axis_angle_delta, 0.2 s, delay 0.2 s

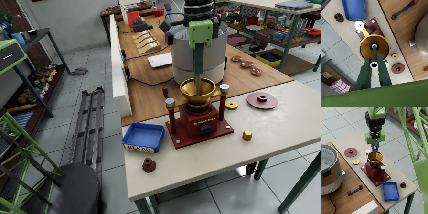R 862 -47 227, 0 0 -100, 6 100 0, 16. Base. Camera 788 -480 461, -8 78 -62, 99 0 -13

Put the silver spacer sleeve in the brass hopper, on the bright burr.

position: 0.1 0.0 -5.0; rotation: -0.14 -0.99 0.03 0.1; gripper: 1.0
base: 0.0 0.0 0.0
